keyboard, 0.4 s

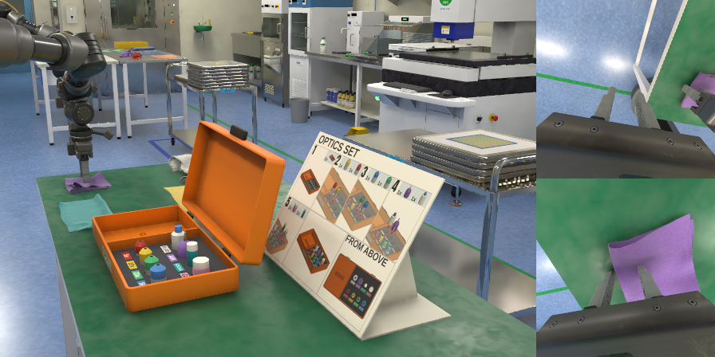R -582 527 1814, 0 100 0, 40 0 -92, 42. L -671 411 2004, 0 100 0, 41 0 -91, 36. Base. Camera 543, 0 28 96, 100 0 0

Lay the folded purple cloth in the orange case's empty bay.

R> s1 x5
